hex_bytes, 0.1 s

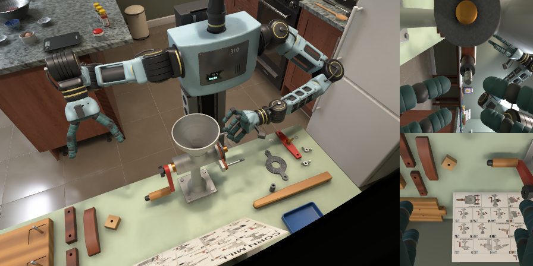R -321 540 439, 19 87 -46, 92 0 38, 112, tips 19 -66 131, 19 66 131, -19 66 131, -19 -66 131. L 46 664 584, -93 2 -36, -2 -100 0, 28, tips 19 22 109, 19 -22 109, -19 -22 109, -19 22 109. Base. Camera 832, -4 76 65, 100 5 0

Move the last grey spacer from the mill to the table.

8008008008008008000008008008008008008008008008008008008008017FD86E800800800BF2800800800800800800800800800800800800800800800
